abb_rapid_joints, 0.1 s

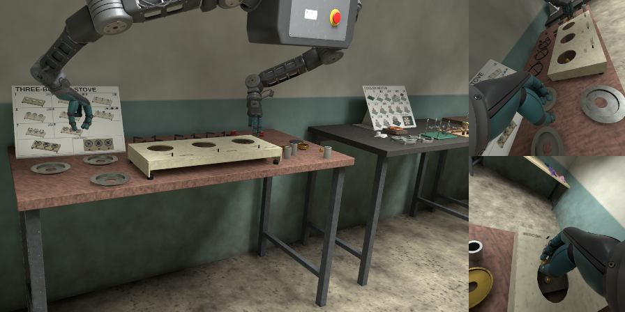R joints 52 43 -90 86 101 -71 -110, 370 -180 116, 0 0 -100, -81 59 0, 7, tips 16 36 124, 24 57 125, 5 57 125, -11 43 56. L joints 44 70 -72 60 133 -60 -100, 464 537 178, -1 0 -100, -42 91 0, 27, tips 15 -26 125, 24 -68 125, 6 -68 125, -10 -40 66. Torso joints 588. Base. Camera -932 943 490, 76 -59 -27, -60 -80 6
T_ROB_R: MoveAbsJ [51.9,42.9,-89.8,85.9,101.5,-71.4,-109.9], vmax, fine, tool0;
T_ROB_R: g_MoveTo 6.6;
T_ROB_R: Set_thumb [15.7,35.8,124.0];
T_ROB_R: Set_index [24.1,57.3,125.1];
T_ROB_R: Set_middle [5.5,57.5,125.0];
T_ROB_R: Set_ring [-10.8,42.9,55.7];
T_ROB_L: MoveAbsJ [43.6,69.8,-71.6,59.9,132.8,-59.7,-99.6], vmax, fine, tool0;
T_ROB_L: g_MoveTo 27.1;
T_ROB_L: Set_thumb [14.8,-25.6,124.6];
T_ROB_L: Set_index [23.5,-67.7,125.2];
T_ROB_L: Set_middle [6.2,-67.7,125.0];
T_ROB_L: Set_ring [-9.9,-40.3,66.1];
Set_torso [587.7];
Set_base [0.0,0.0,0.0];

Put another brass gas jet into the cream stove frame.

T_ROB_R: MoveAbsJ [53.6,37.9,-90.8,81.9,100.0,-77.0,-116.1], vmax, fine, tool0;
T_ROB_R: g_MoveTo 0.0;
T_ROB_R: Set_thumb [15.0,46.6,120.9];
T_ROB_R: Set_index [23.0,53.0,123.9];
T_ROB_R: Set_middle [5.5,52.5,122.9];
T_ROB_R: Set_ring [-10.8,42.9,55.6];
T_ROB_L: MoveAbsJ [43.6,69.8,-71.6,59.8,132.9,-59.7,-99.7], vmax, fine, tool0;
T_ROB_L: Set_thumb [14.7,-25.7,124.6];
T_ROB_L: Set_index [23.5,-67.6,125.3];
T_ROB_L: Set_middle [6.2,-67.8,125.0];
T_ROB_L: Set_ring [-9.9,-40.1,65.8];
Set_base [0.0,0.1,0.0];
